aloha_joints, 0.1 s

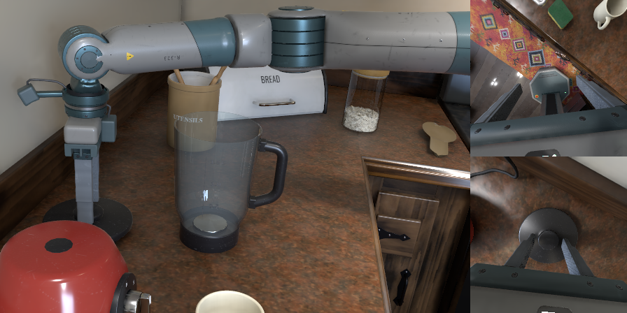R joints 77 58 -78 45 -96 86 -163, 646 -693 47, 0 0 -100, -50 -87 0, 64. L joints 109 11 -86 112 -70 90 -78, 440 -46 280, 0 0 -100, 0 -100 0, 128. Torso joints 787. Camera 949 68 510, -57 -72 -40, -80 59 9
[1.899, 0.201, -1.496, 1.962, -1.223, 1.575, -1.366, 1.00, 1.348, 1.005, -1.365, 0.790, -1.671, 1.498, -2.846, 0.50, 0.787]

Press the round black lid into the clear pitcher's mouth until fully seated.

[1.899, 0.201, -1.495, 1.963, -1.223, 1.575, -1.365, 1.00, 1.336, 1.002, -1.365, 0.784, -1.669, 1.486, -2.850, 0.50, 0.787]
